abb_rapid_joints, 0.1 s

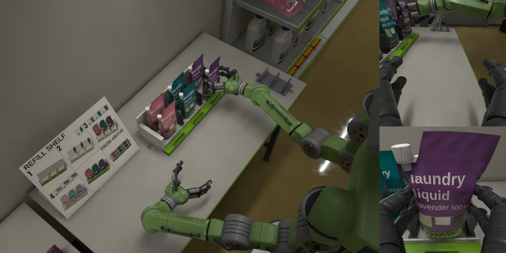R joints 14 -6 51 54 40 -28 64, 750 -305 961, 98 -2 -20, -2 -100 0, 77, tips 18 -47 147, 18 45 147, -18 46 147, -18 -46 147. L joints 22 10 53 18 129 -141 41, 536 134 916, -1 -98 -21, -100 1 0, 124, tips 18 70 146, 18 -70 146, -18 -70 146, -18 70 147. Torso joints 679. Base. Camera 169 651 2195, 34 -45 -83, -80 -60 0
T_ROB_R: MoveAbsJ [13.8,-6.0,50.9,53.8,39.7,-27.7,64.0], vmax, fine, tool0;
T_ROB_R: g_MoveTo 76.6;
T_ROB_R: Set_thumb [18.0,-47.1,146.5];
T_ROB_R: Set_index [18.4,45.5,147.1];
T_ROB_R: Set_middle [-18.4,46.2,147.0];
T_ROB_R: Set_ring [-18.4,-45.8,147.0];
T_ROB_L: MoveAbsJ [21.9,9.6,53.1,18.3,128.6,-141.2,40.5], vmax, fine, tool0;
T_ROB_L: g_MoveTo 123.8;
T_ROB_L: Set_thumb [18.2,69.7,146.3];
T_ROB_L: Set_index [18.4,-70.1,146.4];
T_ROB_L: Set_middle [-18.4,-70.0,146.3];
T_ROB_L: Set_ring [-18.4,70.2,146.7];
Set_torso [679.2];
Set_base [0.0,0.0,0.0];

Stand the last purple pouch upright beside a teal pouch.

T_ROB_R: MoveAbsJ [13.1,-1.4,48.7,50.2,39.1,-26.2,63.6], vmax, fine, tool0;
T_ROB_R: g_MoveTo 61.1;
T_ROB_R: Set_thumb [18.3,-43.5,146.4];
T_ROB_R: Set_index [18.4,40.7,146.9];
T_ROB_R: Set_middle [-18.4,41.6,146.9];
T_ROB_R: Set_ring [-18.4,-40.8,146.7];
T_ROB_L: MoveAbsJ [21.9,9.3,53.4,18.3,128.8,-141.5,40.7], vmax, fine, tool0;
T_ROB_L: Set_index [18.4,-70.8,145.9];
T_ROB_L: Set_middle [-18.4,-70.3,146.2];
T_ROB_L: Set_ring [-18.4,70.3,146.2];
Set_base [0.1,0.1,0.0];
